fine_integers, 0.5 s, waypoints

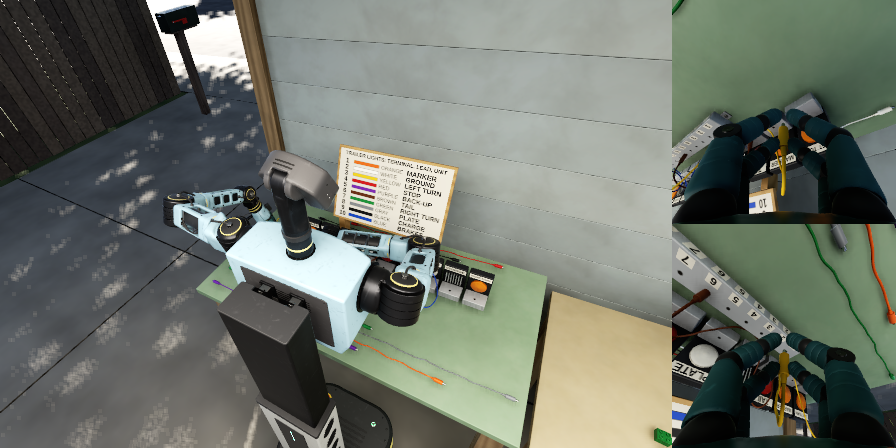R 349 140 153, 23 21 -95, -74 67 -3, 4, tips 19 -10 131, 19 10 131, -19 11 132, -19 -12 132. L 432 480 157, 26 -19 -95, 63 78 2, 4, tips 19 10 131, 19 -10 131, -19 -12 132, -19 11 131. Base. Camera -378 -390 1154, 62 42 -66, 49 -87 -9
34895,13977,15259,-11577,25920,1403,350,1856,-975,13128,1857,995,13085,-1857,1132,13160,-1857,-1167,13165,43178,47964,15710,9447,26603,-1347,363,1859,994,13099,1857,-990,13114,-1857,-1170,13166,-1857,1134,13145,0,0,0

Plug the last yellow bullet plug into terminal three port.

41717,14369,9879,-8112,26982,834,367,1856,-1049,13108,1857,965,13051,-1857,-1070,11960,-1857,936,12162,50548,47452,10101,5856,27484,-614,422,1859,1047,13165,1857,-1053,13108,-1857,1135,11963,-1857,-965,12145,12,-6,0
